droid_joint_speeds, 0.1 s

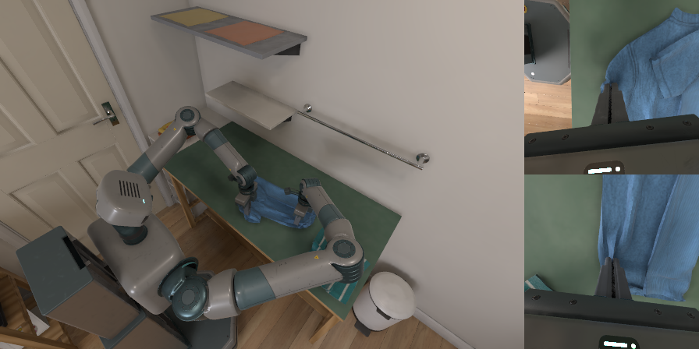R joints 107 41 -113 98 -74 75 -53, 613 -235 26, -6 6 -100, 96 27 -4, 2. L joints 112 11 -112 111 -74 66 18, 490 -25 34, -1 -1 -100, 96 27 -1, 2. Torso joints 537. Base. Camera 44 -499 995, 52 45 -73, 67 -75 2

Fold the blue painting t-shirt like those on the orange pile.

[-0.01, -0.08, 0.04, -0.20, 0.14, 0.15, -0.12, 1.00, 0.06, 0.07, 0.08, -0.13, 0.14, 0.14, -0.19, 1.00, 0.000, 0.000, 0.000, 0.00]
